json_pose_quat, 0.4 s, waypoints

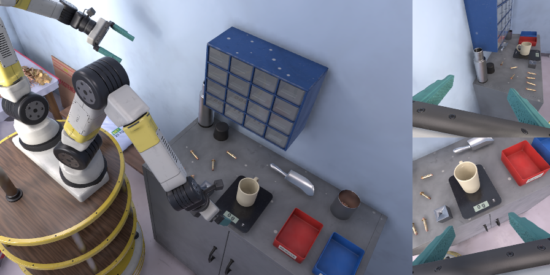R 238 -628 189, 49 -11 -87, -22 -98 0, 110. L 514 67 373, 40 -77 -49, -91 -27 -32, 110. Camera -236 -893 1152, 55 38 -75, 61 -79 5
{"right": {"position": [0.238, -0.628, 0.189], "rotation": [0.029, 0.960, -0.108, 0.256], "gripper": 0.110}, "left": {"position": [0.514, 0.067, 0.373], "rotation": [0.177, 0.644, -0.576, 0.471], "gripper": 0.110}}

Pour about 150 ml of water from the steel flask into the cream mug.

{"left": {"position": [0.538, 0.050, 0.322], "rotation": [0.163, 0.711, -0.547, 0.412]}}
